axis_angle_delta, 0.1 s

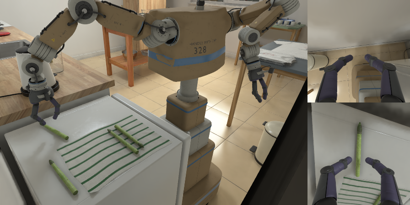R -112 -733 913, 0 1 -100, -31 95 1, 33, tips 0 -25 146, 0 25 147. L 366 115 937, 50 0 -86, 0 -100 0, 29, tips 0 23 146, 0 -23 147. Base. Camera 697 -842 1409, -66 55 -51, 63 77 2

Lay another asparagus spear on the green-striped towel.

right position: 0.4 0.2 -2.5; rotation: -0.89 0.46 -0.06 0.2; gripper: 3.4; thumb: 0.0 0.0 0.0; index: 0.0 0.0 0.0
left position: 0.0 0.0 0.0; index: 0.0 0.0 0.0
base: 0.0 0.0 0.0
